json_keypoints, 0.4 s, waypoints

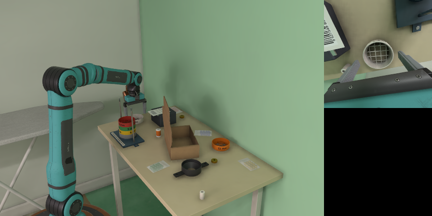R 636 245 52, -1 0 -100, -99 12 1, 110. Camera -273 -1287 870, 54 74 -41, 80 -60 -3
{"arm": {"points": [637.2, 245.5, 171.9, 701.0, 237.2, 51.6, 572.0, 253.1, 52.3]}}

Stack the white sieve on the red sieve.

{"arm": {"points": [635.9, 244.6, 142.8, 699.7, 236.3, 22.4, 570.6, 252.1, 23.2]}}
